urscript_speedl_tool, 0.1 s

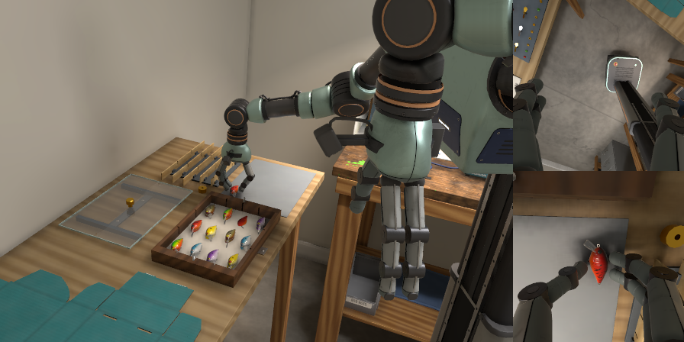R -17 740 1312, 0 100 0, -95 0 30, 26, tips 0 -22 146, 12 21 147, -12 21 147. L 150 303 440, 0 100 0, -9 0 100, 126, tips 0 75 145, 12 -74 147, -12 -74 147. Base. Camera 763, 3 46 89, 100 -7 0

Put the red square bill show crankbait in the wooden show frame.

speedl(in_tool([0.003, -0.002, 0.005, 0.00, 0.00, 0.00]), a=5) # right
rq_move(203) # right
set_thumb([0.000, 0.000, 0.000]) # right
set_index([0.000, 0.000, 0.000]) # right
set_middle([0.000, 0.000, 0.000]) # right
speedl(in_tool([0.000, 0.000, 0.000, 0.00, 0.00, 0.00]), a=5) # left
rq_move(0) # left
set_thumb([0.000, 0.000, 0.000]) # left
set_index([0.000, 0.000, 0.000]) # left
set_middle([0.000, 0.000, 0.000]) # left
set_base([0.000, 0.000, 0.00])
